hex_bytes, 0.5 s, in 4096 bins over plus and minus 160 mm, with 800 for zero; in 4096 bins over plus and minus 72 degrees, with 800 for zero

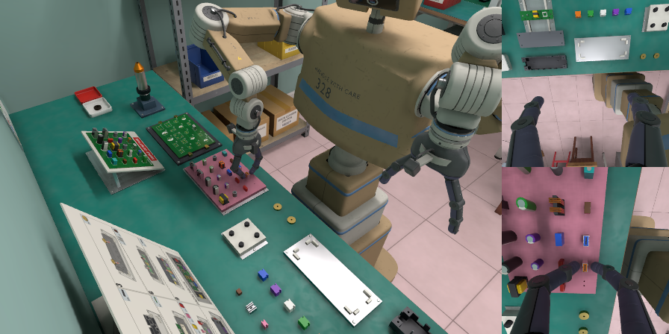R -10 755 787, 0 100 0, 80 0 60, 16, tips 0 -17 146, 0 16 147. L 310 496 442, 0 100 0, -59 0 81, 126, tips 0 75 146, 0 -74 147. Base. Camera 787, 0 68 73, 100 0 0

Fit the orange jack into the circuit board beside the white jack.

800800800800800800FFF80083F8028007A4802800800800800800800000800800800800800800800800800
